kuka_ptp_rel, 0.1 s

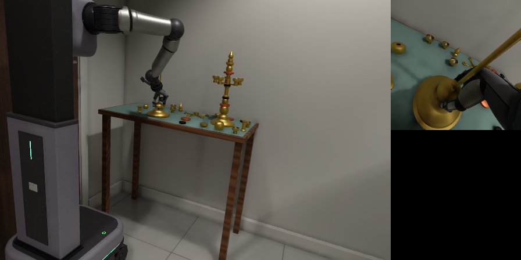R joints 97 41 36 105 20 45 -37, 510 -156 826, 12 25 -96, 90 -43 0, 36, tips 12 5 105, 13 70 105, 5 37 53, -8 36 47. Torso joints 840. Base. Camera -802 -899 1089, 90 35 -25, 38 -92 10

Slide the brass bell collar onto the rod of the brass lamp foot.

PTP_REL {A1 -0.26, A2 -0.26, A3 0.03, A4 -0.48, A5 -0.02, A6 -0.22, A7 0.13}
GRIP(37.8)
SET_thumb({thumb_x -0.1, thumb_y -1.4, thumb_z -0.1})
SET_index({index_x -0.1, index_y 1.3, index_z 0.1})
